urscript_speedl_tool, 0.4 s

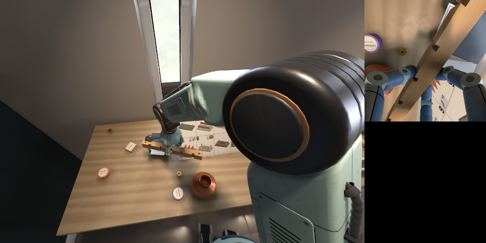R -48 571 319, 1 100 1, 23 -1 97, 26, tips 0 -24 147, 16 12 145, -16 12 145. Base. Head 8 50. Camera 746, 0 77 64, 100 0 0

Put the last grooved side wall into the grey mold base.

speedl(in_tool([0.000, 0.000, 0.000, 0.00, 0.00, 0.00]), a=5)
rq_move(235)
set_thumb([0.000, 0.000, 0.000])
set_index([0.000, 0.000, 0.000])
set_middle([0.000, 0.000, 0.000])
set_base([0.013, -0.169, -0.008])
set_head([0.00, 0.00])
